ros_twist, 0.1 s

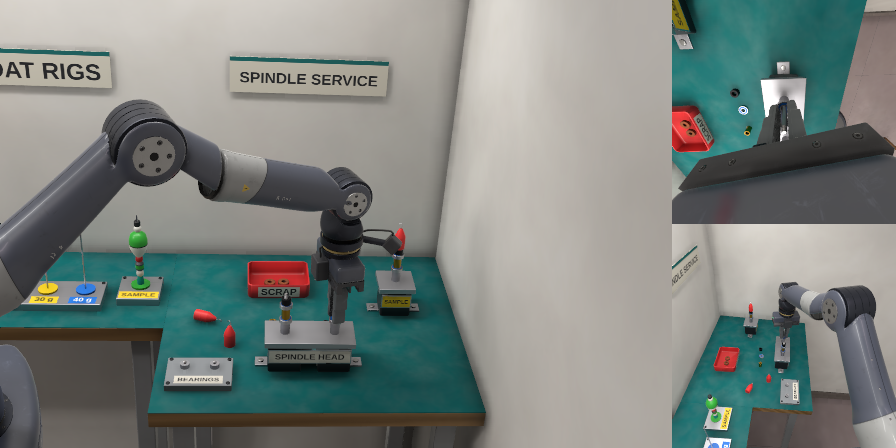R 664 55 106, 0 0 -100, -4 -100 0, 13. Base. Camera 186 -1042 921, 34 81 -48, 93 -36 6

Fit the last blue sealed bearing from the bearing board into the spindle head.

twist: {linear: {x: 0.004, y: 0.001, z: 0.137}, angular: {x: 0.00, y: 0.00, z: 0.00}}
gripper: {position: 0.013}
cmd_vel: {linear: {x: 0.000, y: 0.000}, angular: {z: 0.00}}
